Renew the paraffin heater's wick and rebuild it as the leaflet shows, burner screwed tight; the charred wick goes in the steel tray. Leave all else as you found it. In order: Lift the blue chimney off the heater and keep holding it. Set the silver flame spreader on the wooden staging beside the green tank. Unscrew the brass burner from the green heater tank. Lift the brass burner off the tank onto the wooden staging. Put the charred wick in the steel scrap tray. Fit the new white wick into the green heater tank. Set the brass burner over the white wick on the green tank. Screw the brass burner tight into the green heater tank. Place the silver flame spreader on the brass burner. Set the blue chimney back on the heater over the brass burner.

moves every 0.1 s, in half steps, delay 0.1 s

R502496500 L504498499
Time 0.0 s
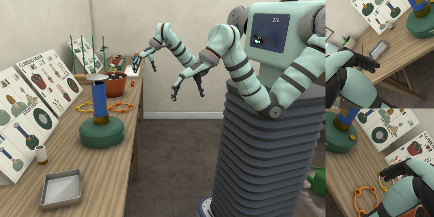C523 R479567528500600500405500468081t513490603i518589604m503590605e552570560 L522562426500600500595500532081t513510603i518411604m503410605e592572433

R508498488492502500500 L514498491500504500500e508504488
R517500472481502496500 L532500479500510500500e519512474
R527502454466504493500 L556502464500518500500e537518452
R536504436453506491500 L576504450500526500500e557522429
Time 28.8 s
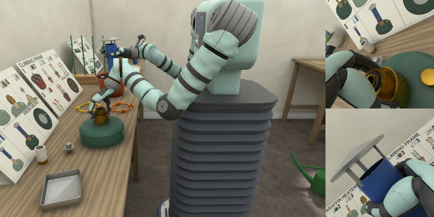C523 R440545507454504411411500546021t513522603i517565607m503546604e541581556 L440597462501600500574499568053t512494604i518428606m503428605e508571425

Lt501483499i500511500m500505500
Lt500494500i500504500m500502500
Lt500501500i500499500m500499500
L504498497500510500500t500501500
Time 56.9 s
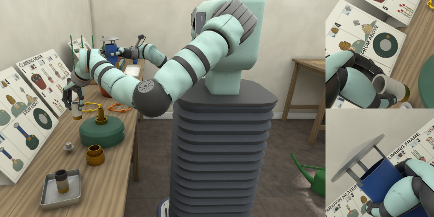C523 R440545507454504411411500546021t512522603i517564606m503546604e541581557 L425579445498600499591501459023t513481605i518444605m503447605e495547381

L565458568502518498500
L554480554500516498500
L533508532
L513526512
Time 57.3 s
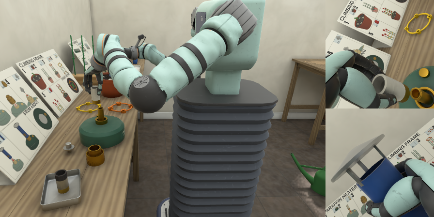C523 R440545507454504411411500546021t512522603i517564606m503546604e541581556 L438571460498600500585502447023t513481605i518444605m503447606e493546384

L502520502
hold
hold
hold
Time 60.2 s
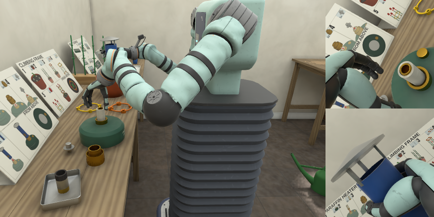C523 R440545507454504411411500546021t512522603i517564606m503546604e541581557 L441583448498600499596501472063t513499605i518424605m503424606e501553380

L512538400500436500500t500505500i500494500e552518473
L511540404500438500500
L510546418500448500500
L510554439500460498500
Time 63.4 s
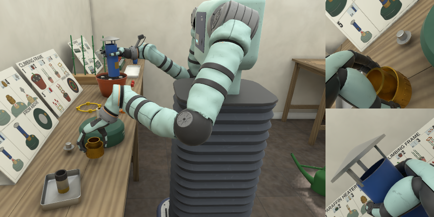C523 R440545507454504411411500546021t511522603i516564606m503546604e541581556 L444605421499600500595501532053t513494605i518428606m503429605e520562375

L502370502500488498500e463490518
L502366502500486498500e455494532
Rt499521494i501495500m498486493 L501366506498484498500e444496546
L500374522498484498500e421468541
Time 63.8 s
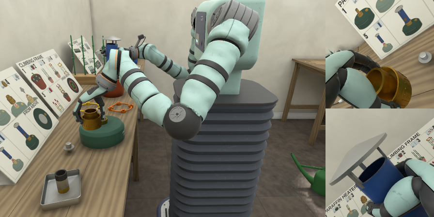C523 R440544507454504411411500546022t511522603i517564606m507548606e541581556 L444577421499600500591500540053t513494605i518428606m503429605e512560378

L495382548498486500500e387374484
Rt503521494 L490408582498486502500e369298470
L492440602500482498500e381288516
Rt505521494i498496500m496488495 L493468616502480498500e404328571
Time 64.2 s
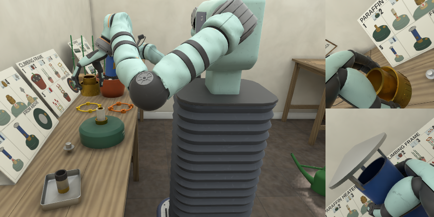C523 R440544506454504411411500546021t509522603i519563607m508548605e541581556 L443554431498600499587502550053t512494605i518428606m503429605e490536379

L495490624502482498500e425360605
Rm498485493 L497532607500484500500e450396606
Rt502520495m500484493 L498570578502484500500e470428602
L498594539502486502500e484464573
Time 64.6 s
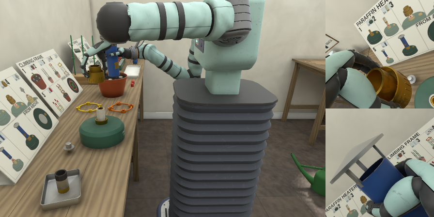C523 R440545507454504411411500546021t512522603i516564607m502547604e541581556 L441554456500600498579502561053t512494605i518428606m503429605e473505398

L500600510502490502500e491494555
L500582498502494502500e495504536
L501556496e498514519
L504528497e499514506
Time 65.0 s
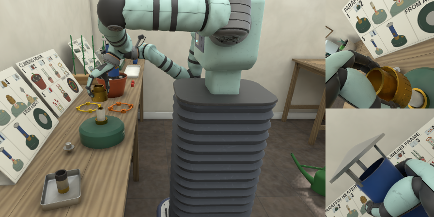C523 R440545507454504411411500546021t512522603i517564607m505547605e541581556 L440575461499600498574502568053t512494605i518428606m503429605e471501411

L504508499
hold
hold
L502508498502500500500
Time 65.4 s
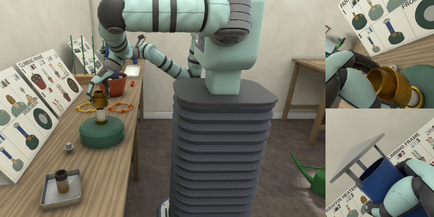C523 R440545507454504411411500546021t512522603i517564607m505547605e541581556 L440579461499600499574502568053t512494605i518428606m503429605e470502412

L501522496504500497500t502478498i499513499m501508499
L501530496
L502534498
L504538499
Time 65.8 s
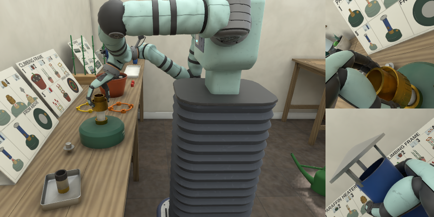C523 R440545507454504411411500546021t512522603i517564607m505547605e541581556 L440583461500600500574500568053t513494605i518428606m503429605e471506412

L504536499
L504532499
L502528500
L502520500
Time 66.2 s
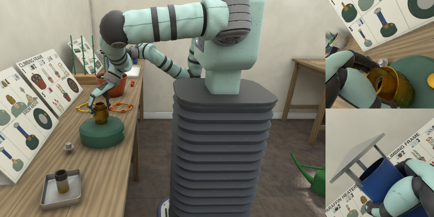C523 R440545507454504411411500546021t512522603i517564607m505547605e541581556 L440592461501600500574500568053t513494605i518428606m503429605e471512413

L502514498
L504506497
L502500500
Rt502521494i500494500m499486494
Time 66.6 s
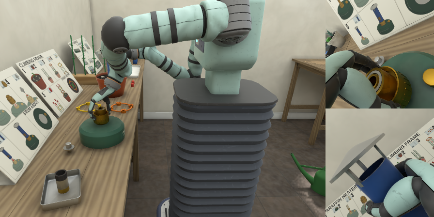C523 R440545507454504411411500546021t512522603i517564607m505547605e541581556 L440596461500600500574500568053t513494605i518428606m503429605e471515414

L502498500
L502498500500508500500
Rt503521494i500495499m497487494 L502500500500546500500
L502502500500586500500
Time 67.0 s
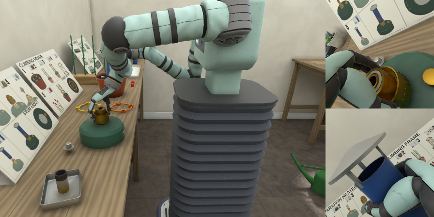C523 R440545507454504411411500546021t513521603i518563607m507547605e541581556 L440596461500600500575500566053t513494605i518428605m503429605e471515413

L502502498502604500500e514494420
L502500498502610500500
L502500500502610500500e517474431
L504500499502610500500
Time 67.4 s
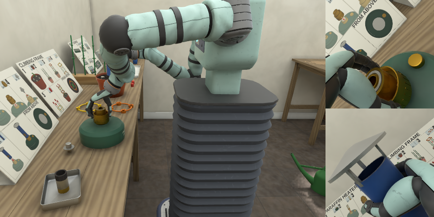C523 R440544507454504411411500546020t514522603i519562606m507547605e541581557 L440596461500600500600500500053t513494605i518428605m503429605e474513398

L504500499502610500500e504450479
L504500501502610500500
L504500501502610500500
L504498501502608500500
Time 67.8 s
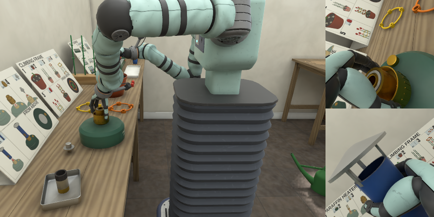C523 R440545507454504411411500546020t514522603i519562606m507547605e541581556 L440596461500600500568500427053t513494605i517428605m503429605e475502393

L502496500500608500500e481468598
L502496500498610500500e488510570
L504496499498610498500e492546540
L504498499498608498500e493570534
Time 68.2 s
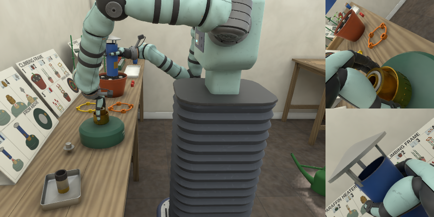C523 R440545507454504411411500546020t514522603i519562606m507547605e541581556 L440596461499600501492501400053t513494605i518428605m503429605e471495410

L504498497498608500500e497572546
L503498495498600500500
L503496495500560500500
L504496497500520500500
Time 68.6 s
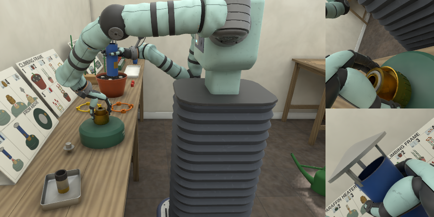C523 R440545507454504411411500546020t514522603i519562606m507547605e541581556 L440596461500600500423500436053t513494605i517428605m503429606e470509420

Ri500497500m497486493
hold
Rm499485493 L502498498t501484498i500510499m500506499
Rm501488496 Lt501495500i500504500m500502500
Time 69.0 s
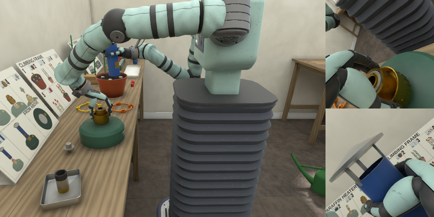C523 R440545507454504411411500546020t514522603i519563606m503546604e541581556 L440596461500600500418500443053t512494605i517428605m503429606e471510422

Ri500495500m503490497 Lt500501500i500499500m500499500
L502498498500498500500t500501500i500499500m500499500
Rt500520495m503489495 L502498498500490500500t500502500i500498500m500498500
Rm500486493 L504498497500454500500t500502500i500498500m500498500
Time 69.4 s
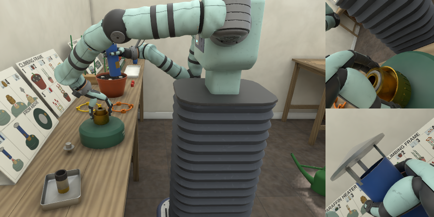C523 R440545507454504411411500546021t515522603i519564607m504547605e541581556 L440596461500600500418500443057t512495605i518426605m503427606e471510422

L502496498500414500500t501506500i500495500m500493500
L502494500500396500500i500495500m500493500
L504494499500392500500t500504500
R504496499 L504494499502390502500
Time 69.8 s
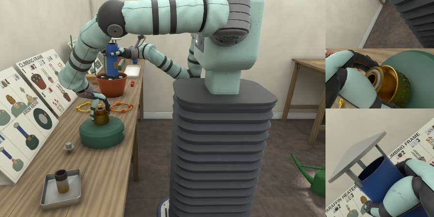C523 R440545507454504411411500546021t514521603i519562607m507547605e541581556 L440597461500600499459499409067t513500605i518421605m503421606e471504410

L502496500502390502500
L502496500502392500500
L502496502500392500500
L502496500500390500500
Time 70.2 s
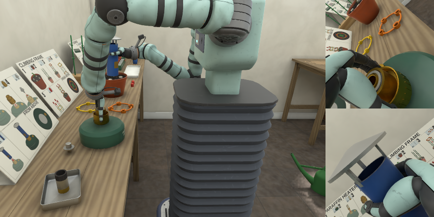C523 R440544507454504411411500546021t514521603i519562607m507547605e541581556 L440596461501600500538500408070t513502605i518420605m503419606e473496401

Rt502521494i500497500 L502498498500390502500e494508522
L504498497498392502500
L504498499498392500500e490516551
L504498501498392500500
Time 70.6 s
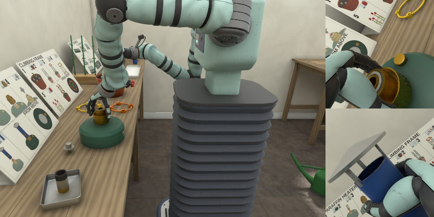C523 R440545507454504411411500546021t515522603i520562607m507547605e541581556 L440596461500600501594500465070t513502605i518420605m503419606e472496405

L504498501498392500500e492532561
L504498501498392500500
L504498501498400500500
L504496501498438500500
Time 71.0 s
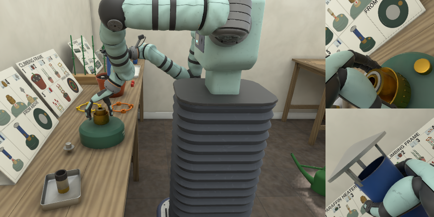C523 R440545507454504411411500546021t515522603i520563607m507546605e541581556 L440596461500600501590499544070t513502605i518420605m503419606e470502417

L504496501498478500500
L504496499
hold
hold
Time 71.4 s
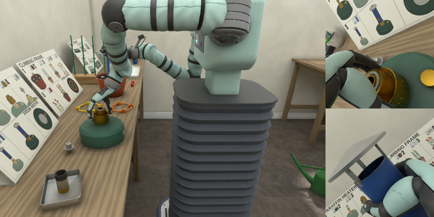C523 R440545507454504411411500546021t515522603i520563607m507546605e541581556 L440596461500600500574500567070t513502605i518420605m503419606e470503423

hold
L500498498
hold
hold
